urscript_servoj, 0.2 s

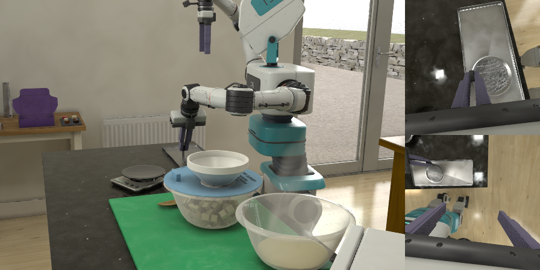R joints -7 143 51 88 149 -114 41, 300 -250 435, 0 0 -100, 0 -100 0, 128. L joints 97 40 -96 113 -82 61 -10, 426 33 79, 7 -43 -90, -99 -16 0, 11. Torso joints 387. Base. Camera 653 1884 590, -16 -96 -24, -99 16 1
servoj([-0.1164, 2.4905, 0.8823, 1.5428, 2.5973, -1.9959, 0.7155]) # right
rq_move(0) # right
servoj([1.6872, 0.6925, -1.6729, 1.9649, -1.4246, 1.0654, -0.1698]) # left
rq_move(234) # left
set_torso([0.387])
set_base([0.000, 0.000, 0.0000])

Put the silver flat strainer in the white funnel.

servoj([1.7198, 0.6923, -1.6428, 1.9598, -1.3820, 1.1040, -0.1706]) # left
rq_move(255) # left
set_base([0.000, 0.000, -0.0002])
